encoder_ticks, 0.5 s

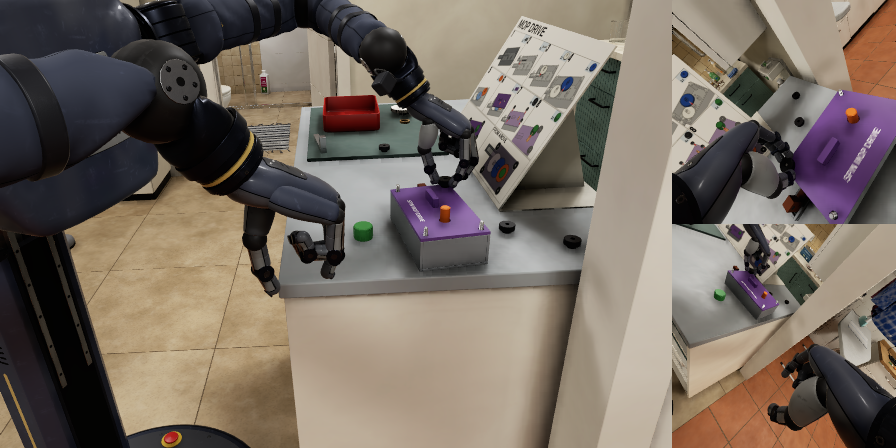R joints 100 54 -96 127 77 -56 32, 452 -107 1006, 0 0 -100, 69 72 0, 27, tips 15 17 124, 15 75 125, 6 43 74, -10 41 66, -21 39 59. L joints 107 71 -115 120 56 -60 66, 516 316 950, 0 0 -100, -99 -11 0, 15, tips 15 -32 124, 23 -61 125, 6 -63 125, -10 -42 56, -22 -41 51. Torso joints 673. Base. Camera 655 -510 1286, -34 83 -45, 93 35 -4
3189,2665,954,3490,2928,1416,2413,27,15,17,124,15,75,125,6,43,74,-10,41,66,-21,39,59,3263,2859,741,3413,2689,1363,2798,15,15,-32,124,23,-61,125,6,-63,125,-10,-42,56,-22,-41,51,673,0,0,2048

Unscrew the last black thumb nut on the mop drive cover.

3190,2664,955,3490,2929,1415,2413,27,15,18,124,15,75,125,6,43,73,-10,41,66,-21,38,59,3202,2629,802,3307,2771,905,3495,0,17,-51,117,22,-51,122,6,-54,122,-10,-44,56,-21,-41,51,673,0,0,2048
